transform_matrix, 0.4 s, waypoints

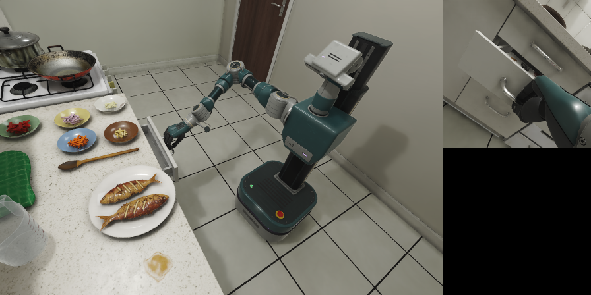R 475 -408 14, 38 -2 -93, 93 -4 38, 0, tips 16 48 121, 16 56 125, 5 48 124, -12 52 121, -28 61 109. Camera 810 250 783, -51 -49 -71, -77 62 12
matrix: 0.039 0.926 0.375 0.475 0.999 -0.036 -0.016 -0.408 -0.001 0.376 -0.927 0.014; gripper: 0.000; thumb: 0.016 0.048 0.121; index: 0.016 0.056 0.125; middle: 0.005 0.048 0.124; ring: -0.012 0.052 0.121; little: -0.028 0.061 0.109

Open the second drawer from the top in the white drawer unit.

matrix: 0.045 0.936 0.350 0.384 0.999 -0.042 -0.018 -0.396 -0.003 0.351 -0.937 0.016; thumb: 0.020 0.074 0.106; index: 0.020 0.036 0.116; middle: 0.005 0.040 0.120; ring: -0.012 0.048 0.120; little: -0.027 0.058 0.109
